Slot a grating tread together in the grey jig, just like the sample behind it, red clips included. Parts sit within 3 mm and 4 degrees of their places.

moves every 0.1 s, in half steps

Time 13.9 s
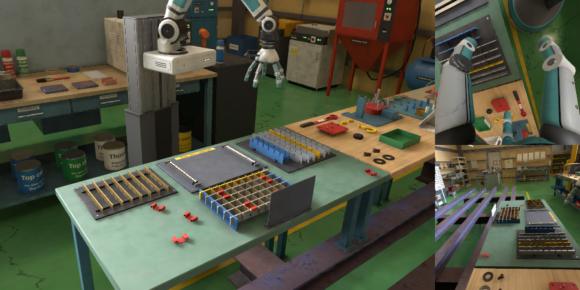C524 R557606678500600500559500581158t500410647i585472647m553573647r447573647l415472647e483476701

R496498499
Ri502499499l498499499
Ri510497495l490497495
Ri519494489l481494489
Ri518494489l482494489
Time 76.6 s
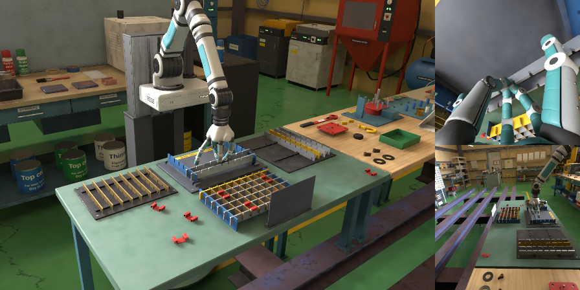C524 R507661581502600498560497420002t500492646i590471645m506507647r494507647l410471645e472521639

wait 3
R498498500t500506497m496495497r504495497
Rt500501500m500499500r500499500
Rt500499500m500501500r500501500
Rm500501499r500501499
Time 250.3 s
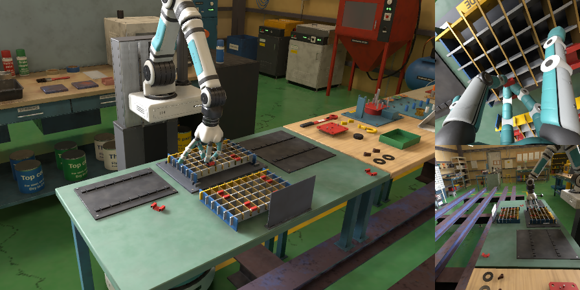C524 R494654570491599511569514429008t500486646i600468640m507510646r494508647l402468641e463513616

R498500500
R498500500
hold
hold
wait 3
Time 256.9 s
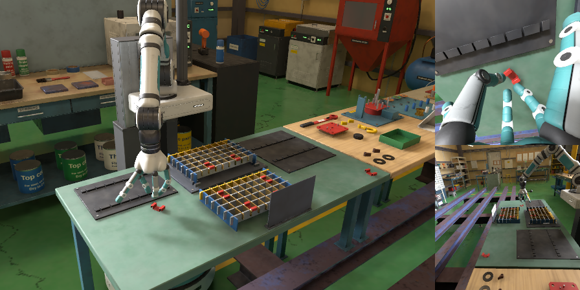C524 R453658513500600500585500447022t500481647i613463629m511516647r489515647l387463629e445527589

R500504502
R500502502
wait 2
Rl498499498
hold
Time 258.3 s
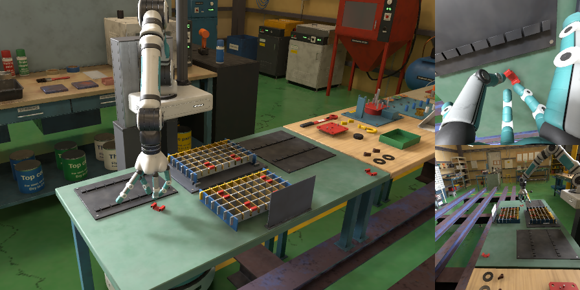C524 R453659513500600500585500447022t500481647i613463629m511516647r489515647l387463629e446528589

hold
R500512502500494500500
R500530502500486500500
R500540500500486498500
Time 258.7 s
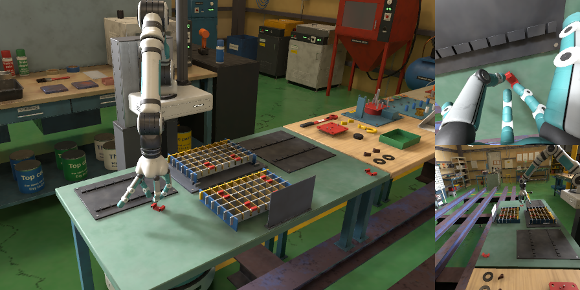C524 R453662513500600500587500451022t500481647i613463629m511516647r489515647l387463629e446529587

R500540502t500501500
R498532502t500504500m498497500r502497500
R498522502t500505500m497496500r503496500
R498510502t500505500m497496500r503496500
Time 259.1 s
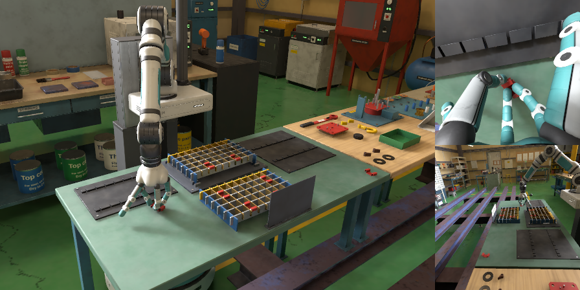C524 R453670513501600500589500454015t500485647i613463629m510513647r491513647l387463629e446533584

Rt500505500m497496500r503495500
Rt500501500m497496500r503496500
R500500502m497496500r503496500
Rm496495499r500500499
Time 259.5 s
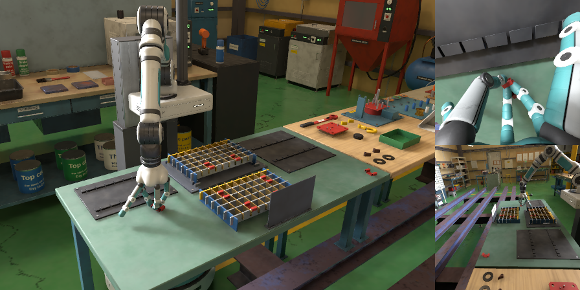C524 R453669513501600500589499454010t500485648i613463629m507509647r493509647l387463629e446533584

Rt500503499m499498499r501499499
Rt500507497i498501502m498497498r503497498l502501502
Ri495502505m498497497r504495497l505502504
Ri494502505l506502505
Ri494502505l506502505
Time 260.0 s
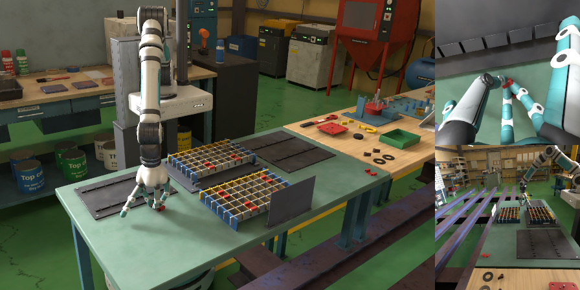C524 R453670513501600500589499454008t500487647i609465633m507509647r493509647l392465633e446533583

Ri494502505r503496498l506502505
Ri494502505l506502505
R500492502
R500482502
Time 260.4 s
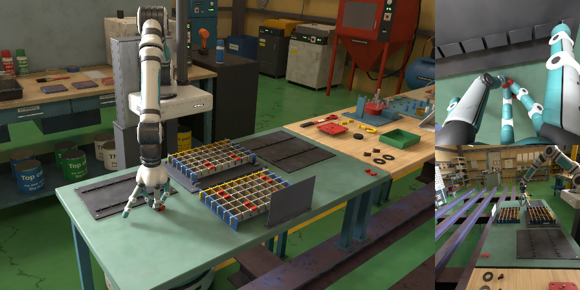C524 R453669513501600500589500454008t500487647i603467638m507509647r493509647l397467638e446533584

R498466502i499500500
R498454502
R498458502
R500470502i497501502
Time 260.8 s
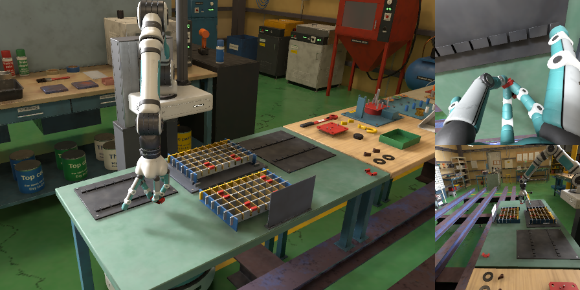C524 R453662513501600500589499454008t500487647i601467639m507509647r493509647l399467639e446529588

R500482502
hold
hold
R500496502
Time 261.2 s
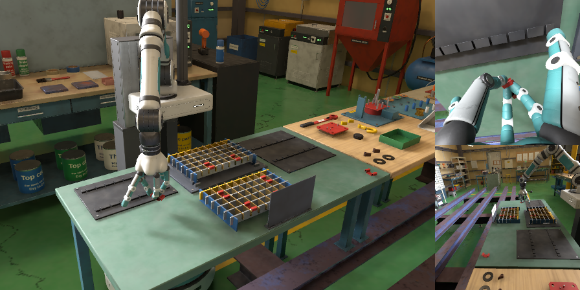C524 R453659513501600500589500454008t500487647i598468641m507509647r493509647l399467639e446528588

R504484510500502502500
R513472524
R528466551500506502500
R541468574502510502500
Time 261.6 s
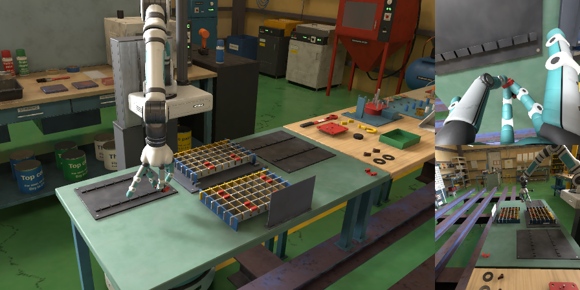C524 R458654521499600500587501451008t500487647i598468641m507509647r493509647l399467639e447523594

R547472586502510502500m498497499r503495497
R549478590502510502500
R552484592502512502500
R552488592502512502500
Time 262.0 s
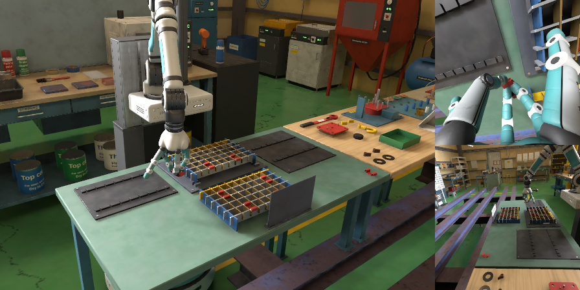C524 R467650538497600501583503444008t500487647i598468641m507509647r493509647l399467639e451515607

R549490590504512502500
R549492590504512502500
R551494590504510502500
R550494592504510502500
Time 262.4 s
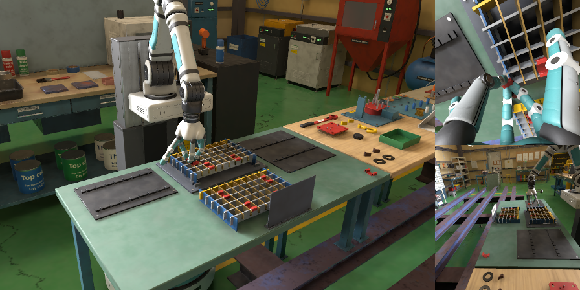C524 R480648561495600503577506437008t500487647i598468641m507509647r493509647l399467639e454510618

R550494592504512502500
R550496592504512502500
R549498590504510502500
R549500590504510502500
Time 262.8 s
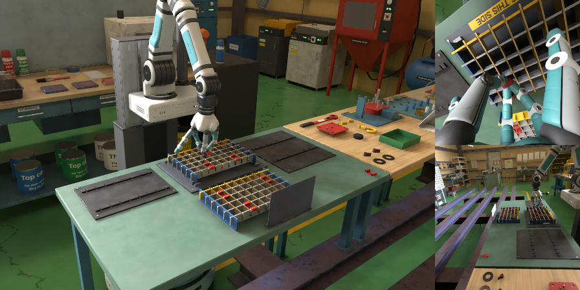C524 R490648578493600505572508431008t500487647i598468641m507509647r493509647l399467639e456507628

R549502590504512502500
R551504590504512500500
R551506590504512500500
R549508590504512500500
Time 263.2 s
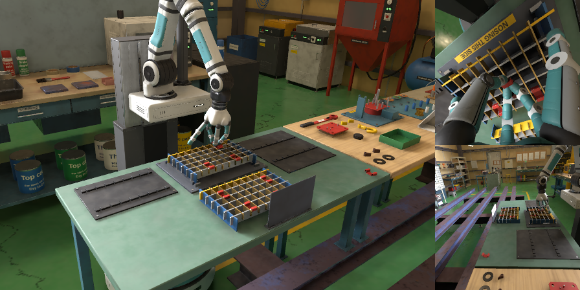C524 R503649601492599508564511424008t500487647i598468641m507509647r493509647l399467639e458506634

R547512584504510500500
R543516574504510500500
R528516549504506500500
R513514524504502500500
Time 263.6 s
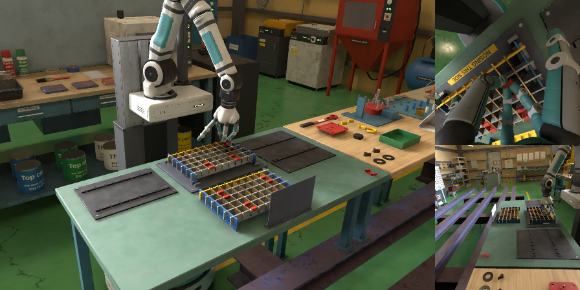C524 R511653614492599510560513421008t500487647i598468641m507509647r493509647l399467639e463507637

R502510506
R500504500
R500500500
R498500500
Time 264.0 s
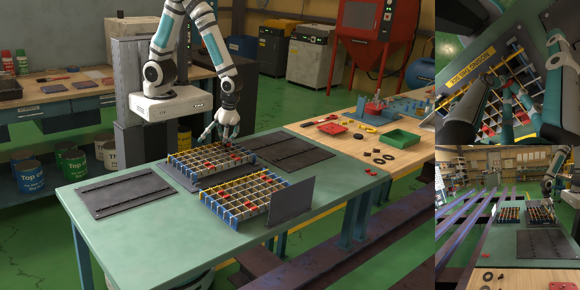C524 R511654615492599510560513421008t500487647i598468641m507509647r493509647l399467639e465508636

R498500500m499496498r502494497
hold
hold
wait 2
R496500498
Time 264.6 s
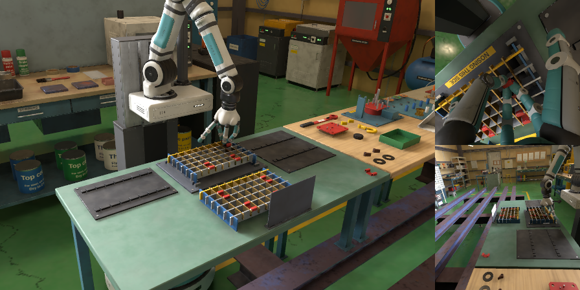C524 R511654615492599511560513421008t500487647i598468641m507509647r493509647l399467639e465508636

hold
hold
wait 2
R498502500500502498500
R498504500
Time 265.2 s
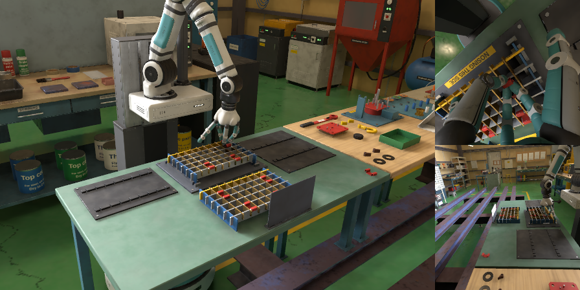C524 R511654615492599511560513421008t500487647i598468641m507509647r493509647l399467639e465508636

R496506500
R498506498
R500504496
R500504498498500500500
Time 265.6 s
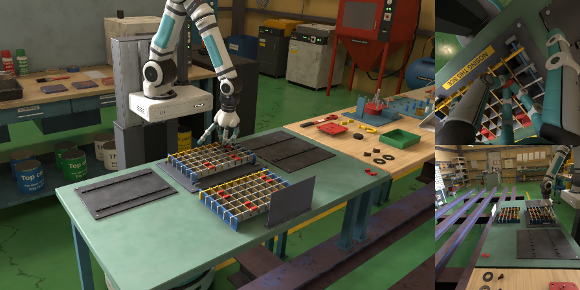C524 R511656614493599511559513421008t500487647i598468641m507509647r493509647l399467639e467509635

R498504500496500498500
R496502502496500496500
R496502502496500496500
R494504504494500496500
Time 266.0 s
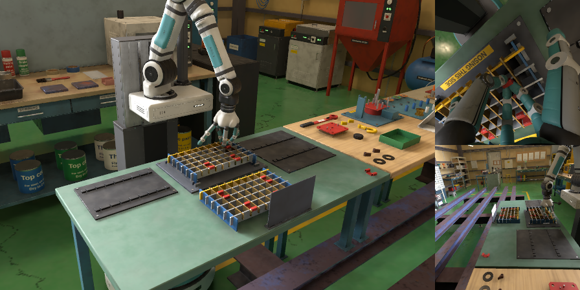C524 R511657614494600508560510420008t500487647i598468641m507509647r493509647l399467639e467508635

R494504504492500494500
R494504502488500490500
R494506502488500490500
R496506502490500492500
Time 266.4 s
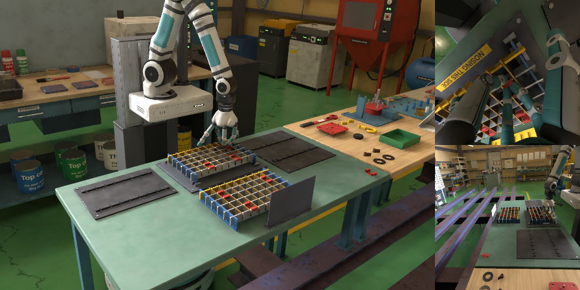C524 R511658615499600501560501420007t500486648i598468641m508508647r494508646l399467639e464507638

hold
Rt501505497m498498499r501496498
Rt501505497i502499499l499500499
Rt501505497i503499498
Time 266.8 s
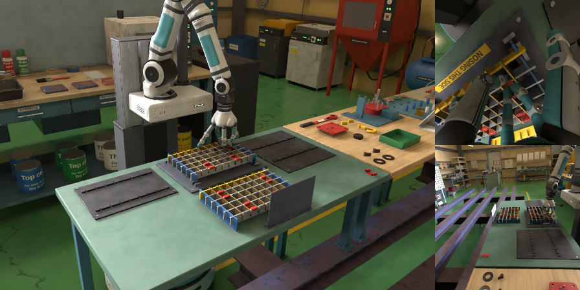C524 R511659615502600497560497420008t500486647i598468641m508509647r494508647l399467639e464507638

Rt500503499i501500499m499499499r500498499
Rt500500501i498501501m500500499r500499500l500500501
Rm500501500r499500500
Rt500500499m501501500r499501500
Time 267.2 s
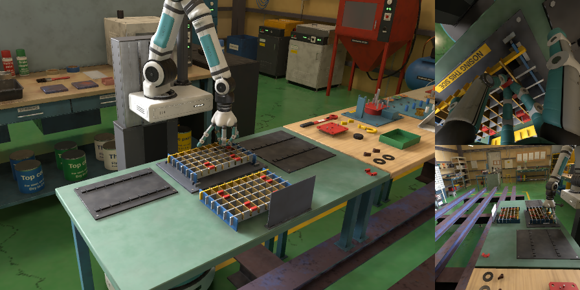C524 R511659615502600497560497420009t500485648i598468640m508509647r494509647l398467638e464507638

Rt500499499
Rm501502500r498502500
Rt500496499m502503500r496504500
Rr495505500
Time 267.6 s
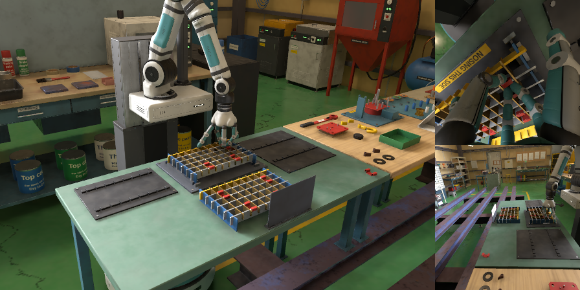C524 R511659615502600497560497420012t500483648i598468641m509510647r494510645l399467639e464507638

Rt500499500m502503501r495505502
Rm502503501r495505502
R498492498m503503501r494504503
R498482498502500500500m503503501
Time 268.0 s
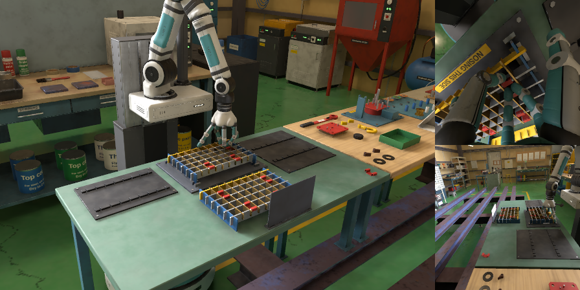C524 R511658615502600497560497420016t500482647i598468641m509512647r493513645l399467639e464507638

R498470500r494503503
R498458500502500502500m501500500r498501501
R498460500t500501500i507497495m499500500r501499500l495498496
R498474500502500502500t500501499i511496492r502498499l492497493
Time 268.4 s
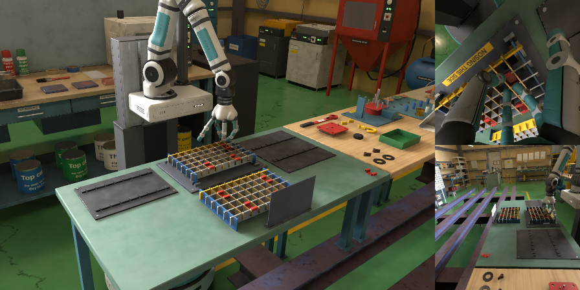C524 R511651615501600499560499420021t500482648i598468641m512514647r488515647l399467639e457505642

R498488500t500501499i512496491m498499499l492497493
Ri509497493l493498494
hold
Ri503499497l497499497
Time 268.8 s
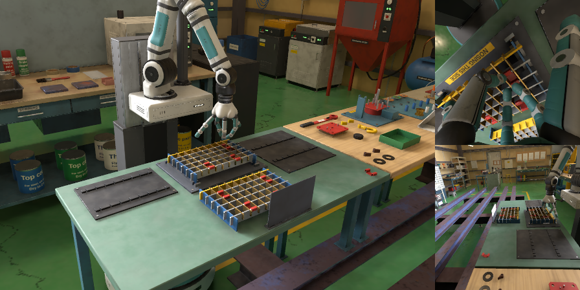C524 R511649615500600500560500420017t500483647i612464630m510513646r490513647l389464631e456505642

hold
hold
Ri503499497 B500503500
B501510500
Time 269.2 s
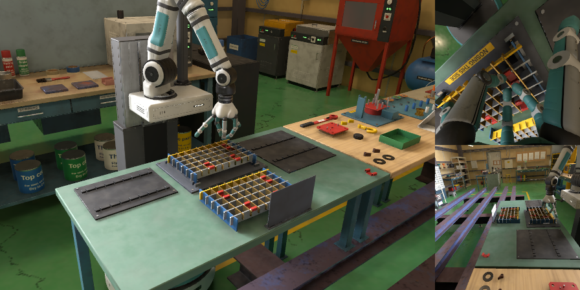C524 R511649615500600500560500420017t500483647i610464631m510513646r490513647l388464629e456505642

B501521500
B502532500
Ri502500498 B503541500
B503549500
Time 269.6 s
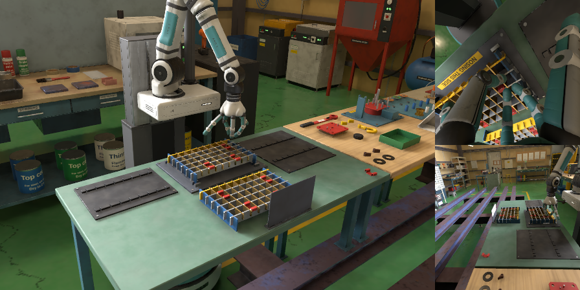C524 R521649622500600500560500420017t500483647i612464630m510513646r490513647l388464629e467505649

B503555499
B504558499
Ri503499497 B504560500
B504560500
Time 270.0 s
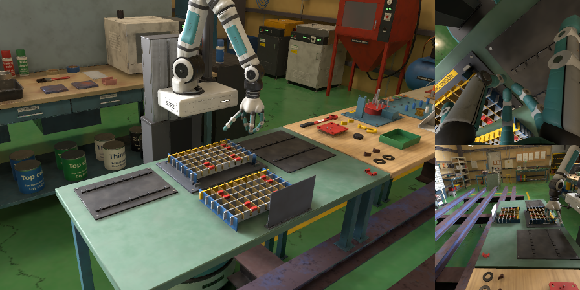C524 R543649636500600500560500420017t500483647i611464631m510513646r490513647l388464629e488505663

B503557500
Ri502499498 B503552500
B503546499
Ri501499499 B503538499
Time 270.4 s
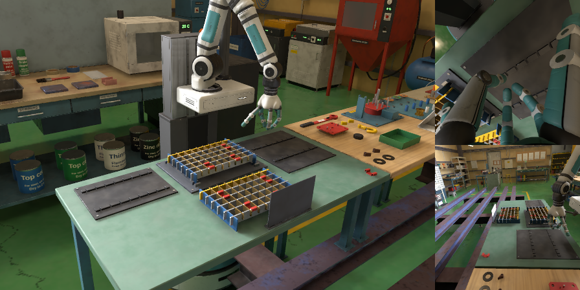C524 R562649649500600499560500420017t500483646i613464629m510513646r490513647l388464629e507505676

B502529500
B501518500
B500507500
hold
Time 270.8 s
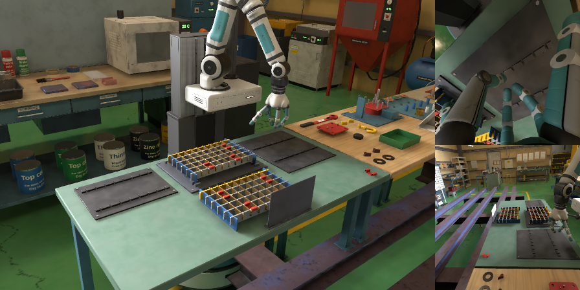C524 R570649654500600500560500420017t500483647i613463629m510513646r490513647l388464629e514505681

hold
hold
hold
hold
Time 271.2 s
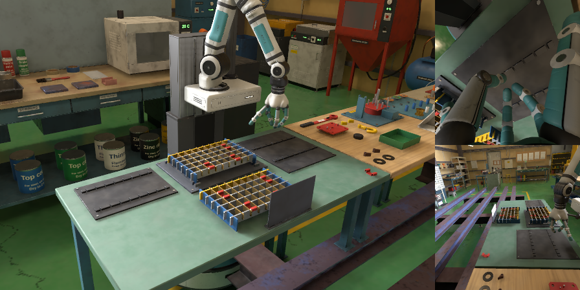C524 R569649653500600500560500420017t500483646i613463629m510513646r490513647l388464629e514505680

hold
hold
R508496492t500497500m502503500r499503500
R523496481
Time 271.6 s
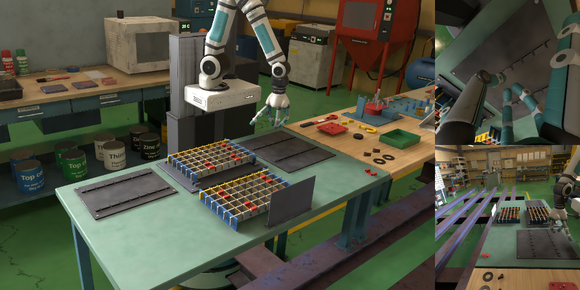C524 R571649652500600500560499420020t500482646i613463629m511514646r490514646l388463629e515505680

R549496464500502500500
R570496447498504498500r499501500
R581498437498506498500
R583498435
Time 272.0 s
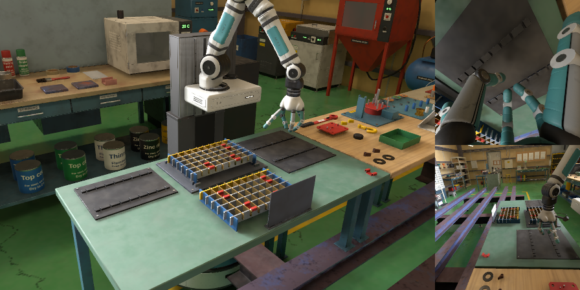C524 R587649641500600499557499418023t500480646i613463629m512516646r489516647l388463629e525508674

R583498435498504498500
R583500437
R583500437498504498500
R585500436498504498500
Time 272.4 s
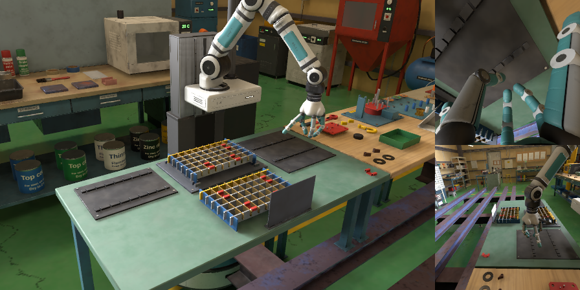C524 R606649626501600498555498416023t500480646i613463629m512516646r489516647l388463629e538516666

R583500437496504496500
R583502437496504496500
R583502437498504498500
R583504437498504498500
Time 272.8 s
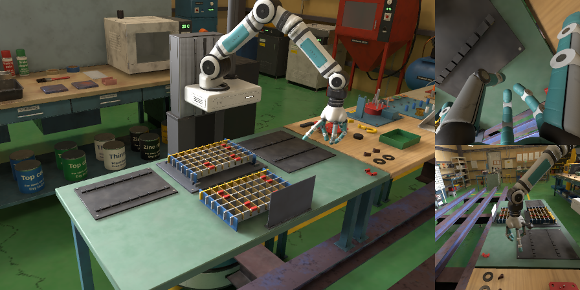C524 R625650612501600497552496415023t500480646i613463629m512516646r489516647l388463629e551527658

R583506437498504496500
R583506437498504496500
R583508437498504498500
R582512439496504498500
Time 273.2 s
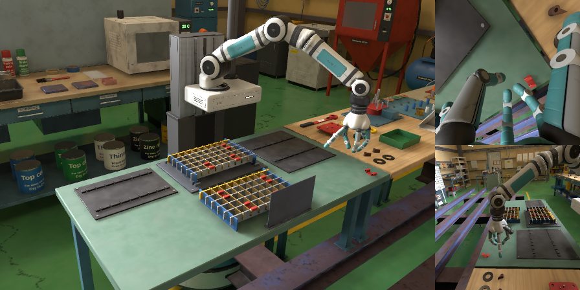C524 R644652598502600496549495413023t500480646i613463629m512516646r489516647l388463629e562544650

R572516447496504496500
R562516453498504496500
R545516464
R523518481
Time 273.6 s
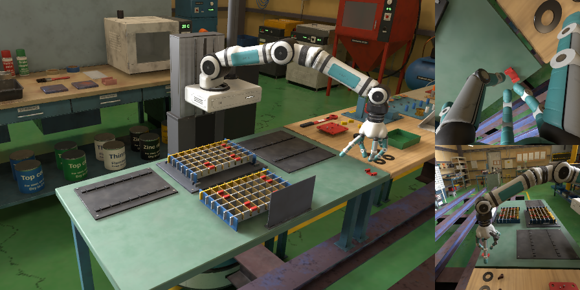C524 R657656589503600495547494412023t500480646i613463629m512516646r489516647l388463629e570565644

R510512494498500498500
R502506500
hold
R496500500
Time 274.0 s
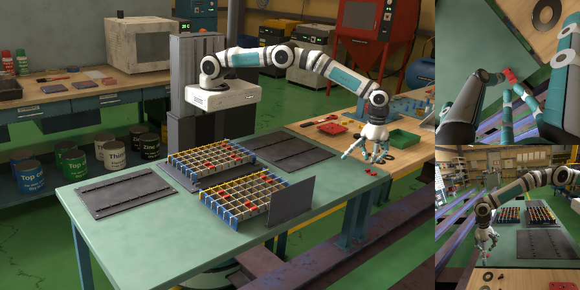C524 R658658588503600494547493412023t500480646i613463629m512516646r489516647l388463629e571569644

hold
hold
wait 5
R496496502
hold
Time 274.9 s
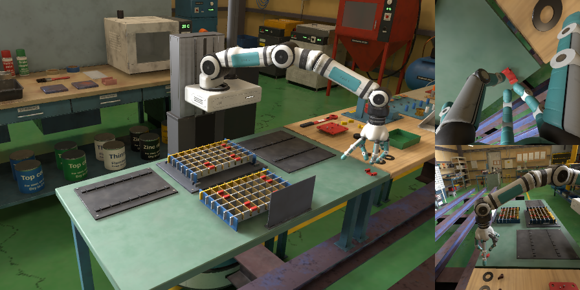C524 R658658588503600494547493412023t500480646i613463629m512516646r489516647l388463629e571568644

hold
hold
R496518502500502500500
R494538502
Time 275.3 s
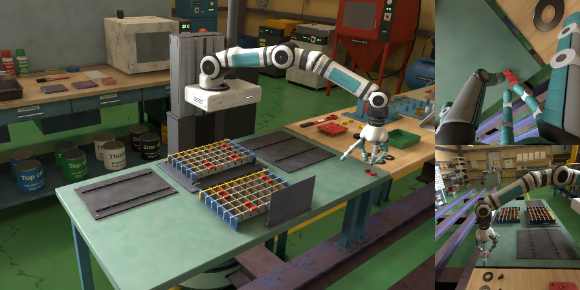C524 R657661588503600494547493412023t500480646i613463629m512516646r489516647l388463629e571569644

R494544502
R496538502t500502500m499499500r501499500
R496526500t500505500m497497500r503496500
R496516500
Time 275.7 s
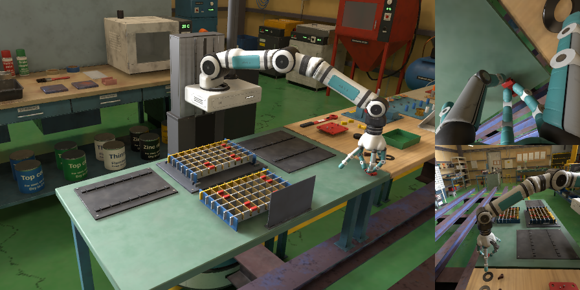C524 R657669588503600494547493412018t500484647i613463629m510514647r490514647l388463629e572573643

R496506500t500505500m497496500r503496500
Rt500505500m497496500r503496500
Rt500505500m497496500r503496500
Rt500500499m497496500r503495500
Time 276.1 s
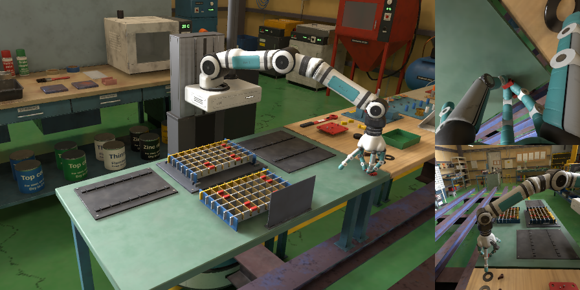C524 R657669588503600494547493412010t500488647i613463629m508511647r492511648l388463629e572574643

Rt500503498m499498498r501497498
Rt500506497i497501503m498497497r502496497l502501503
Rt500507497i495502505r502498497l504501504
Ri494502506m498497498r502497498l506502505
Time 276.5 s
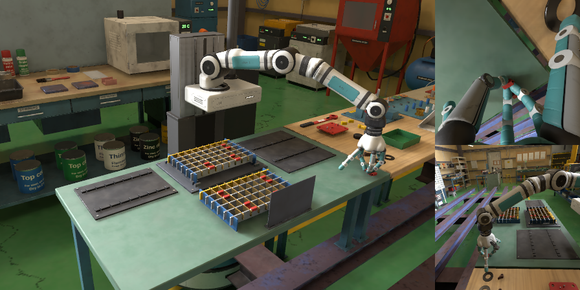C524 R657670589503600494547493412009t500488647i610464632m507511646r493511647l390464632e572574643

Ri495502505m498496498l506502505
Ri496501503l506502505
Ri498501502l506502505
Ri498501501l506502504
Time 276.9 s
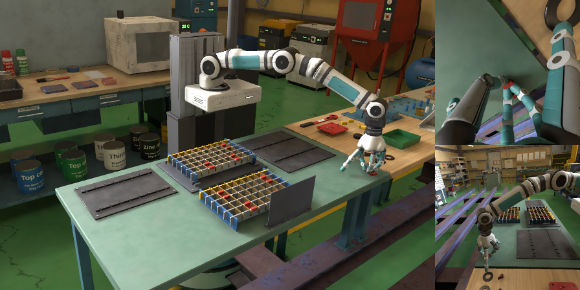C524 R657670588503600494547493412009t500488647i605466636m507511646r493511647l397467638e572574643

R498486502i497501502l503501502
R498472502m499496498l502501501
R496458500i496501503r503496497l503501502
R496454500
